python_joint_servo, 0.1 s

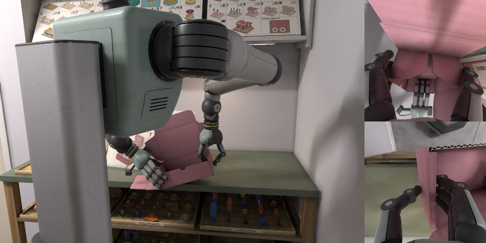R joints 82 4 -102 77 -75 -6 39, 523 36 92, 3 2 -100, -57 82 0, 12, tips 0 -16 142, 23 14 145, 0 14 145, -23 14 145. L joints 59 73 -121 119 10 -7 -38, 403 196 41, 46 -61 -64, 80 61 -1, 126, tips 0 84 140, 23 -70 147, 0 -71 146, -23 -72 146. Torso joints 859. Base. Camera -431 -592 508, 76 62 -21, 63 -78 -2
right.servo_j([1.439, 0.070, -1.774, 1.345, -1.301, -0.105, 0.673])
right.gripper.move(0.012)
right.move_thumb(0.000, -0.016, 0.142)
right.move_index(0.023, 0.014, 0.145)
right.move_middle(0.000, 0.014, 0.145)
right.move_ring(-0.023, 0.014, 0.145)
left.servo_j([1.036, 1.272, -2.111, 2.074, 0.182, -0.115, -0.666])
left.gripper.move(0.126)
left.move_thumb(0.000, 0.084, 0.140)
left.move_index(0.023, -0.070, 0.147)
left.move_middle(0.000, -0.071, 0.146)
left.move_ring(-0.023, -0.072, 0.146)
torso.move(0.859)
base.move(0.000, 0.000, 0.000)

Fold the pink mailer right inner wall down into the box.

right.servo_j([1.437, 0.069, -1.775, 1.338, -1.302, -0.101, 0.669])
right.gripper.move(0.000)
right.move_thumb(0.000, -0.012, 0.141)
right.move_index(0.023, 0.013, 0.145)
right.move_middle(0.000, 0.012, 0.145)
left.servo_j([1.044, 1.265, -2.123, 2.070, 0.187, -0.120, -0.662])
left.gripper.move(0.123)
left.move_thumb(0.000, 0.079, 0.142)
left.move_index(0.023, -0.069, 0.147)
left.move_middle(0.000, -0.069, 0.146)
left.move_ring(-0.023, -0.066, 0.148)
